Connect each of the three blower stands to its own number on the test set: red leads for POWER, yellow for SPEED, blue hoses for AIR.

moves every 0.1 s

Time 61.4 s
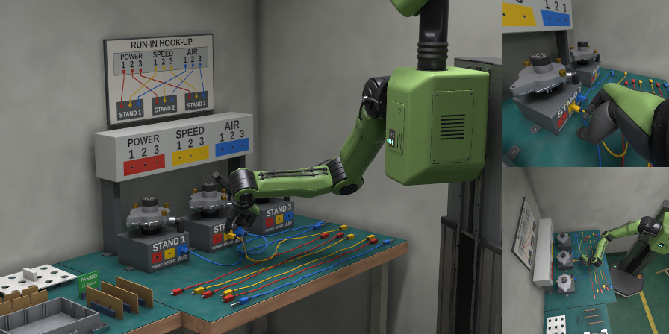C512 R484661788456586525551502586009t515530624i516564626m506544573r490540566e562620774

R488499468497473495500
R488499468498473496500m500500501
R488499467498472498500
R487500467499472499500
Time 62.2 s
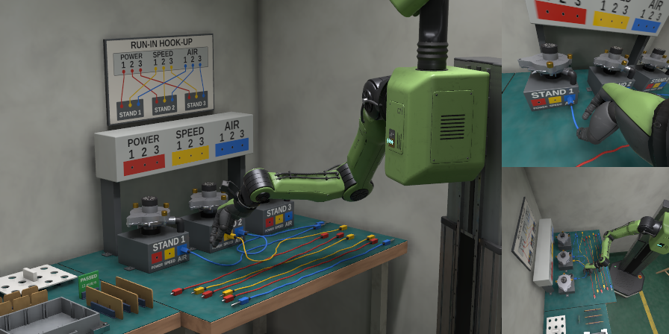C512 R473661758458590486470502595009t515530624i516564625m506544574r490540566e568623772

R486504464502473504500
R486505463503474504500
R484509460502475505500
R483512458501478506500
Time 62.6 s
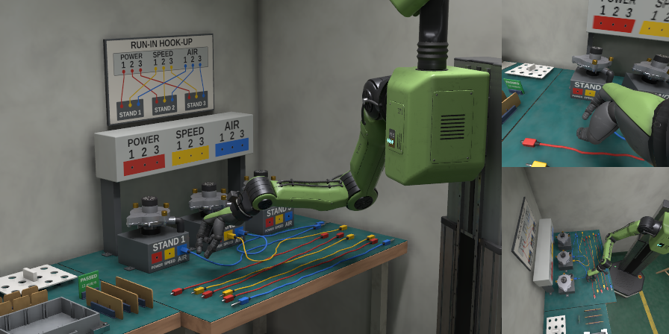C512 R467663741462588473435495576009t515530624i516564625m506544574r490540566e570629765

R485515463499486503500
R487518470497493500500
R492517481497497499500
R497514491498499499500
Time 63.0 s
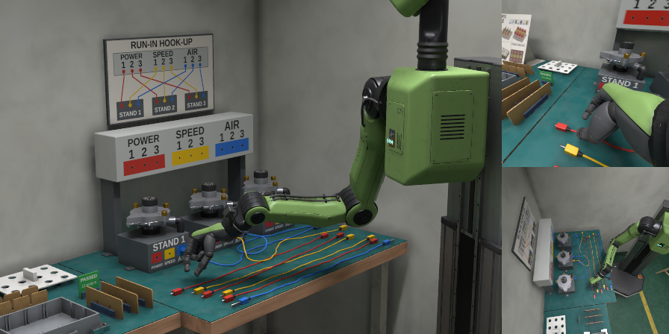C512 R462670728465587465425496566009t515530624i516564625m506544574r490540566e568635753

R499508497
hold
hold
hold
hold
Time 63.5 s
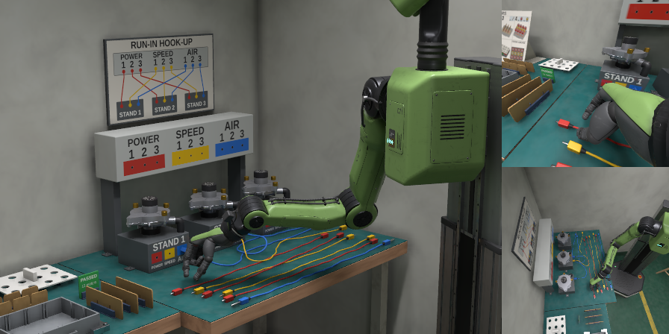C512 R461672727465587464425497566009t515530624i516564625m506544574r490540566e568636751

R498501498499500501500
R495503495498500501500
R491505492496500502500
R489508490494501504500
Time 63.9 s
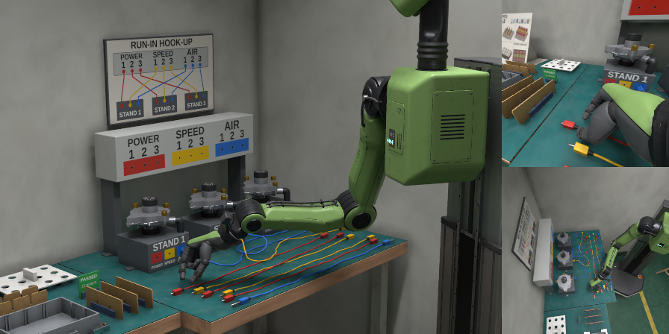C512 R458674724463584460425498566009t515530624i516564625m506544574r490540566e567637749

R488511489494501503500
R489511490496500502500
R493510493498500501500
R497507497499500500500
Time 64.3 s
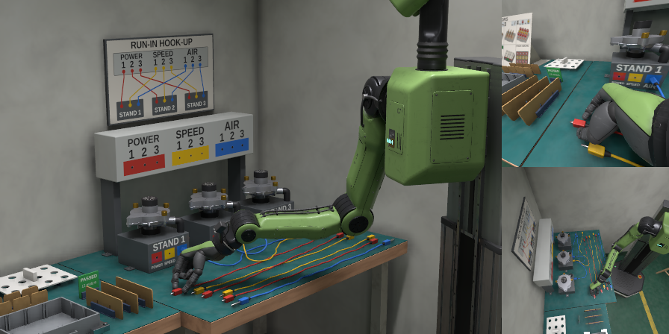C512 R455679720461581456425500566009t515530624i516564625m506544574r490540566e565638744

R499503499
hold
R500500500
hold
Rt500504500i500496500
Ri500495500
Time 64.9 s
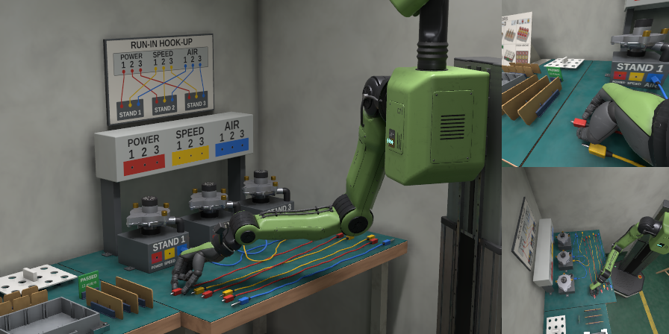C512 R454679720461581456425500566008t515531624i516563626m506544574r490540566e564638743

Rt500504500i500495500
Rt500504500i501494500
Rt500502500i500499500
Rt501509497i502490496m500500499r500500499
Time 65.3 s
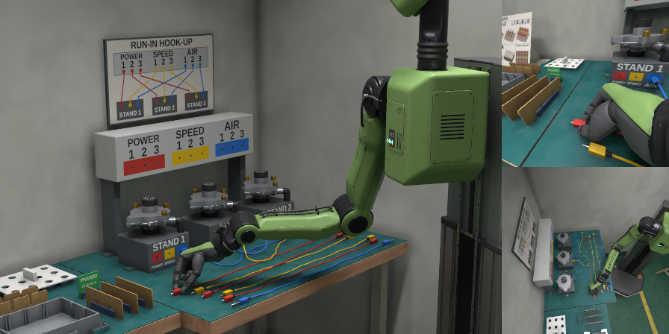C512 R454679720461581456425500566003t515534625i516559626m506544574r490540566e564638743

Rt502519492i503480491m500500497r500500497
Rt503527488i505473487
Rm500500497r500500497
R500500500m500500497r500500497
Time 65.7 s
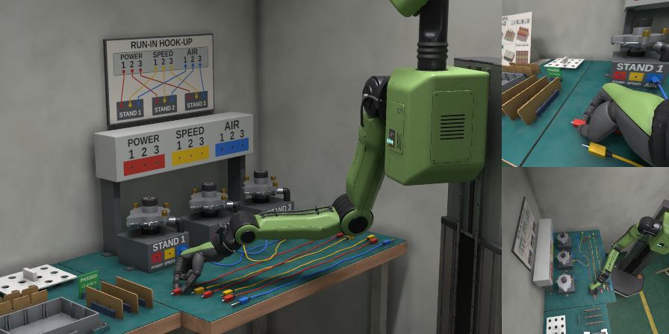C512 R454679720461581456425500566000t515536624i516557625m506544572r490540563e564638743

R500499500m500500497
R501494501500500501500m500500497r500500497
R503486503
R506477507501501501500m500500497r500501497
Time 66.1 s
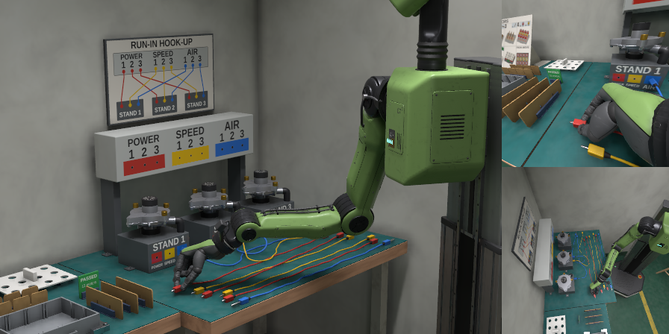C512 R455676721460580456425499566000t515536624i516557625m506544568r490540559e565638745

R509470512501503501500
R515471522498510498500m500500497r500501498
R521474531496517495500
R523482534495522493500m500501497r500501499
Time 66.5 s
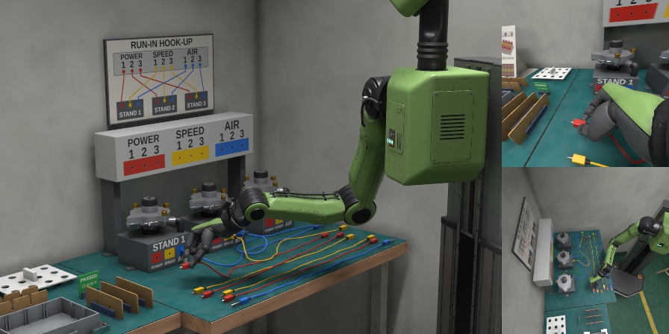C512 R461664730456581461436503577000t515536624i516557625m506544565r490542557e568634756

R522490534495525492500
R521495534495527493500
R521498533496527494500
R520499533497527495500
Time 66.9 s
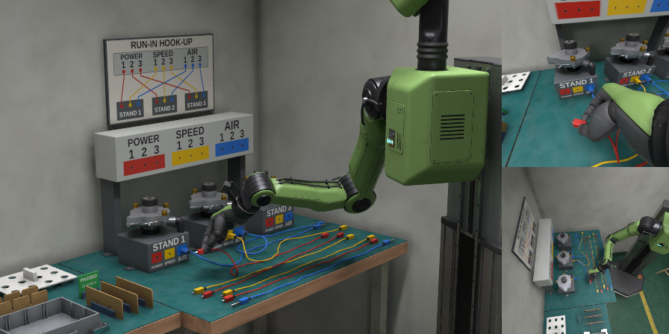C512 R469661744452583471466513593001t515536624i516557625m507545563r490542556e569628765

R520501533498528495500
R519502533499528496500
R518503533500528498500
R517504532500528499500
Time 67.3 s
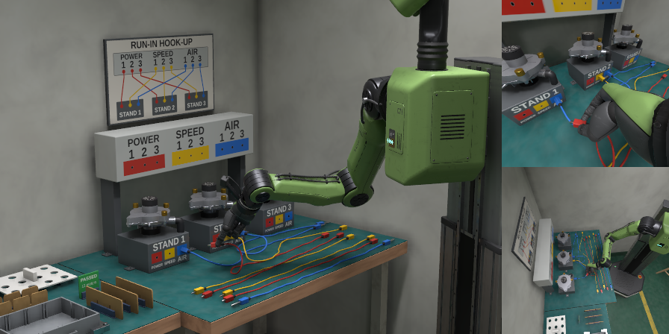C512 R478662761448585492513517598001t515536624i516557625m507545562r490542556e568626769

R516505532501528500500
R515506533502528501500
R514507534503527502500
R511510538504525503500
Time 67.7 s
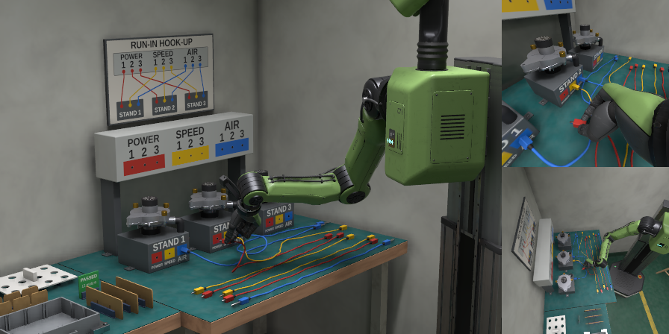C512 R485665776448584517552515584001t515536624i516557625m507545562r490542556e566624770

R506513542505522503500
R497513539504514502500
R489511531
R488507522
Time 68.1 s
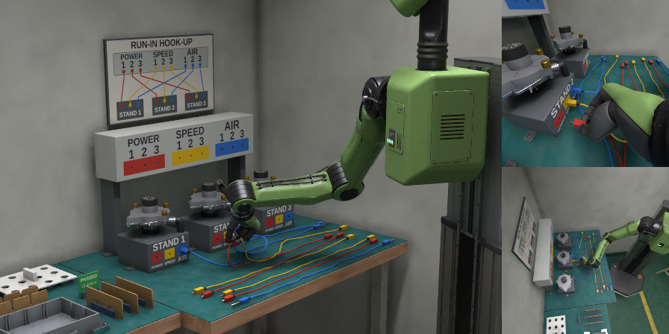C512 R484670793451581532569514571001t515536624i516557625m507545562r490542556e561622771

R490502513
R494500506
hold
hold
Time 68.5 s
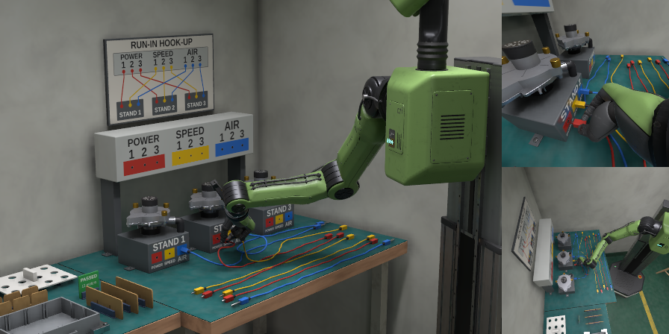C512 R481671797451581532568513572001t515536624i516557625m507545562r490542556e559622771

hold
hold
hold
Rt504526489r500501500
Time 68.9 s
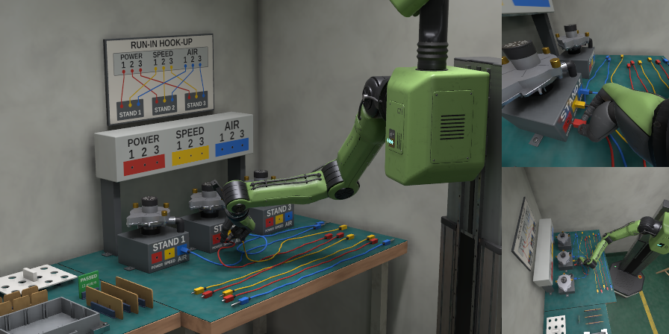C512 R481671797451581532568513572001t515536624i516557625m507545562r490542556e559621771

hold
hold
R500499500500500501500
R499499501
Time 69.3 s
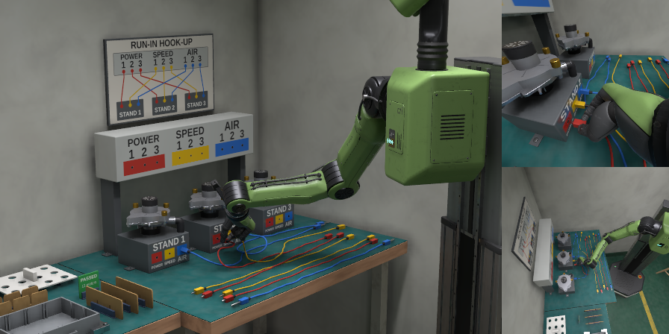C512 R481671797450581532568514572001t515536624i516557625m507545562r490543556e559621771

R498500502
R496500503
R496500503
R497500503
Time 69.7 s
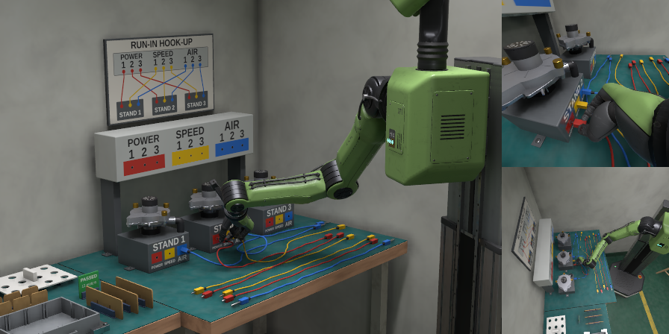C512 R480671798450581532568514572001t515536624i516557625m507545562r490543556e558621771

R497500502
hold
hold
R495499502500500501500
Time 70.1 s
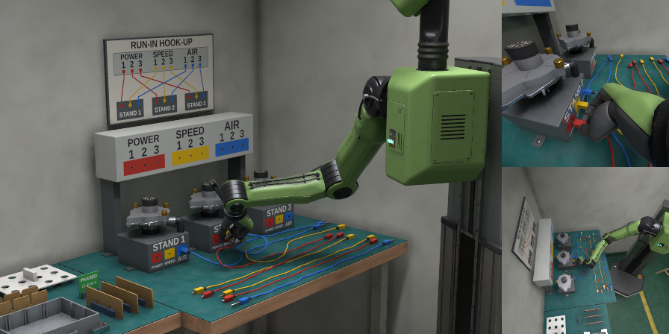C512 R479671798450581532568514572000t514536624i516557625m507545562r490543556e558621771

R492499502t507535482i508465480
R490499503499499501500t508537479i508463477
R490499503t508537479i509462477
R490499504i509462476
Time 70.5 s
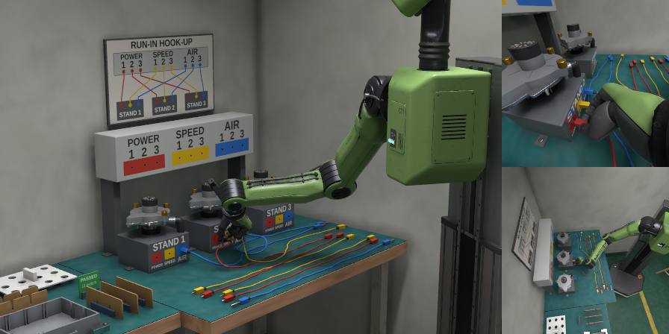C512 R478671798450581531568514572000t515538623i516559625m507545562r490543556e556621770

R489500504500499502500
R489499505t506535480
R489499505
R489500505
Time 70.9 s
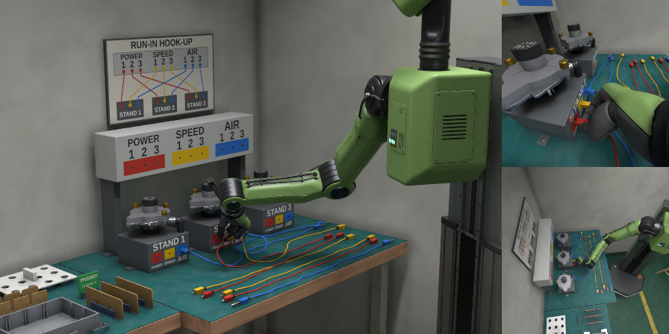C512 R477670799450581531568515571000t512540622i515561626m507545562r490543556e556621770

R489502505499499502500
hold
R491500504
R494501503500498501500t509530483i509456475
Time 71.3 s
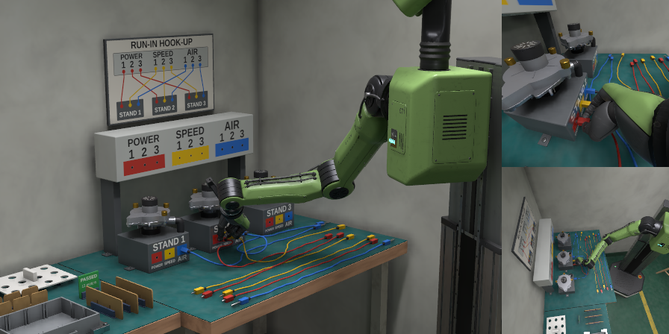C512 R477670799450581531569515571000t510543621i515563626m507545562r490543556e555621769

R497501501
R498501500
R499502500500499501500
R499501500
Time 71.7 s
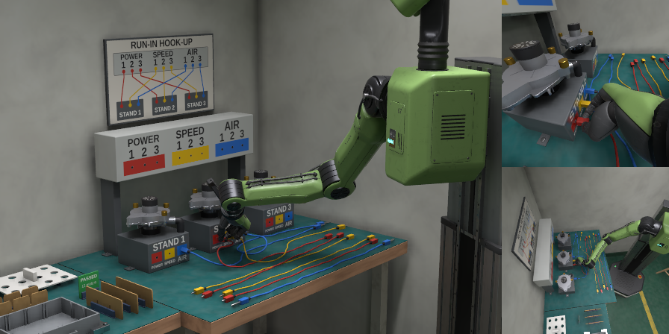C512 R477671799449580531568515572000t511542621i516563626m507545562r490543556e556621770

hold
hold
R498500500500498500500t504516493i504476491
R499500500t500501500i500499500
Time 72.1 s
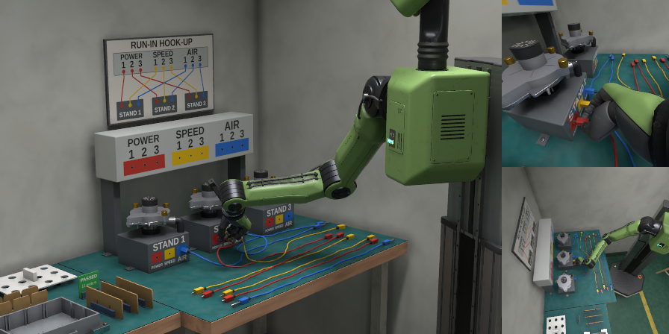C512 R478671799449580531567515572000t512542621i518563626m506545562r490543556e557621770

R500500500t500499500i499502500
R501500499500499500500t500498500i499503500
R503501499t500498499i499502499
R505500499
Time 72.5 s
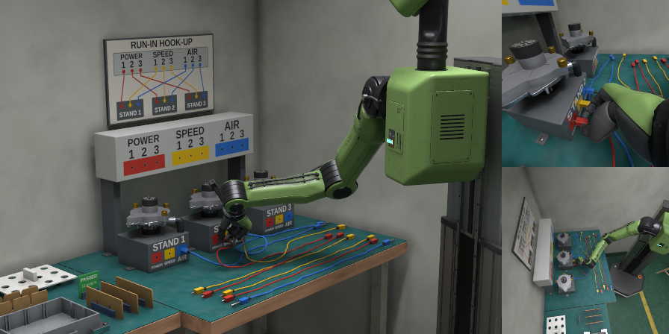C512 R478671798449580531567514573003t512538621i516566626m506545562r490543556e558621771

R504499499500500500500i499500500
R501500499i500499500
hold
hold
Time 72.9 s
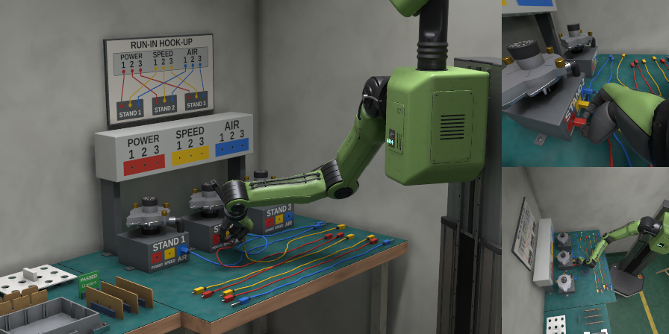C512 R479671798449580531567514573003t511538621i515566626m506545562r490543556e559621771

hold
Rt504492503i500495500m500498512r500497510
Rt504491503
Ri500494500
Ri501494500
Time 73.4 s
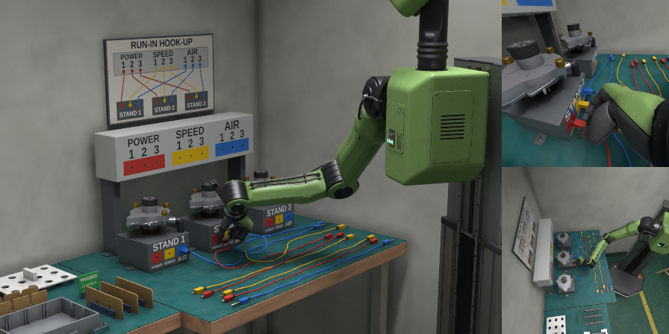C512 R479671798449580531567514573007t515530624i516561626m507543574r490540566e559621771

Ri501494500
Ri501494500
Rt500506499i501493497m500500499
Rt501516496i502485493m500500497r500500497
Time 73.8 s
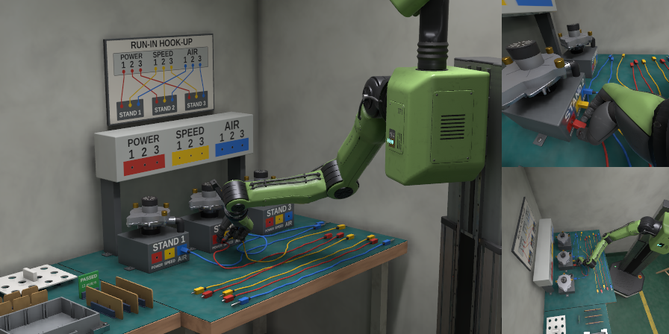C512 R479671798449580531567514573006t515529624i516556626m507543574r490540566e559621771

Rt502525491i504477488
R500499499t503526490i505475487m500500497r500500497
Rt503526490i505475487m500500497r500500497
R499499500m500500497
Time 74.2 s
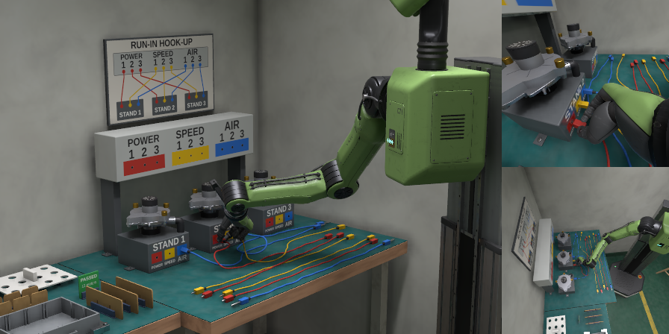C512 R479671798449580531567514573002t516532624i517555625m507543570r490540562e559621771

Rt502525490m500500497r500500497
R498500501m500500497r500501497
hold
Rm500500497r500501498
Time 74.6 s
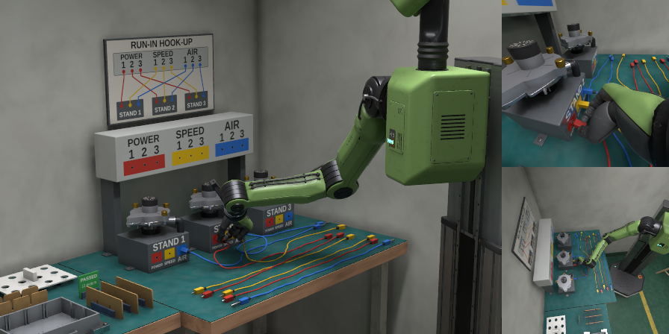C512 R479671798449580531567514573001t515533623i516555625m507544567r490541559e558621771

hold
Rm500501497r500501498
hold
R498499501500498500500t504529487i506470483r500501499
R496498503501493498500t505536482i508464477
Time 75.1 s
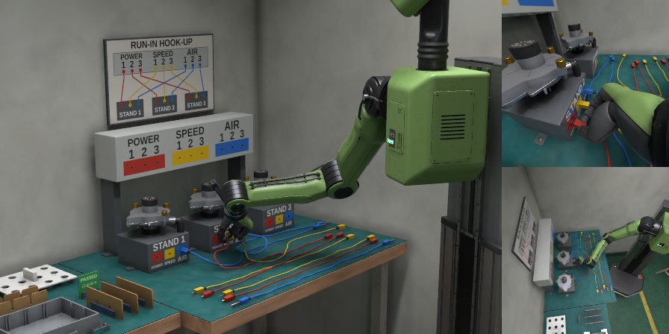C512 R479671798449580530566514574002t515533623i516555625m507545563r490543556e558621771

R494497506502488496500t505537481i508463476
R492498506501491497500
R490499505
R489499504
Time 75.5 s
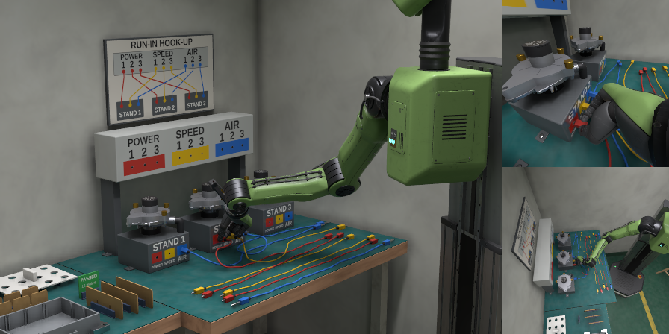C512 R478670799450582527559510580001t513535623i516556625m507545563r490543556e559620772

R488500504
R488500505500498502500
R488499505
R488501505
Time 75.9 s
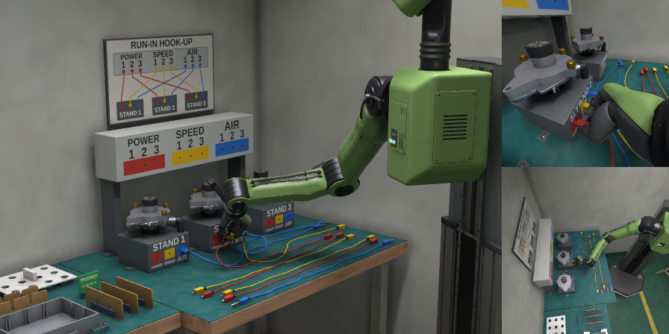C512 R477670800450582527559510580000t511537622i516558626m507545563r490543556e558620772

R488502505499499502500
R488502505
R489501505
R492502503500498501500
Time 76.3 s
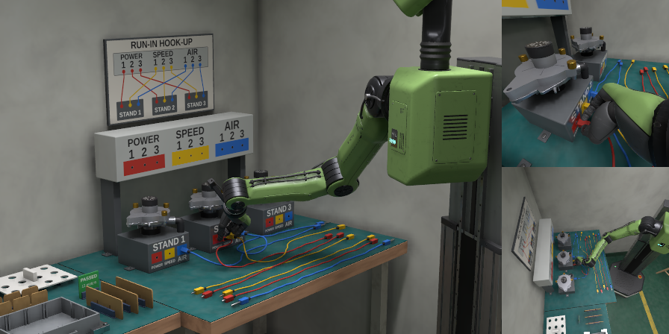C512 R477670800450582527559510580000t510537621i516559626m507545563r490543556e558620772

R496503501
R497503500
R498502500
R498501500500499500500
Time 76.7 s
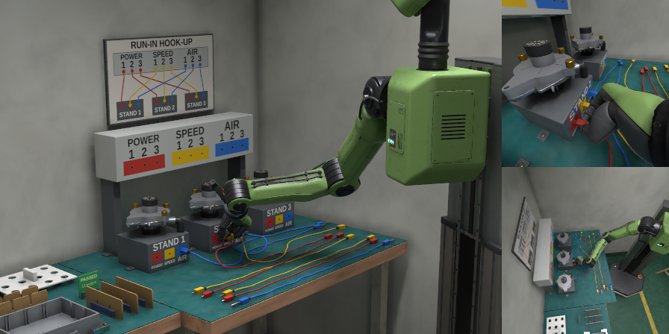C512 R478670799449582527559510580000t512537622i516559626m507545563r490543556e559620773

hold
R497501500
hold
R497501500500500501500t505526488i506467483
R496501498498506503500t502509497i502488496
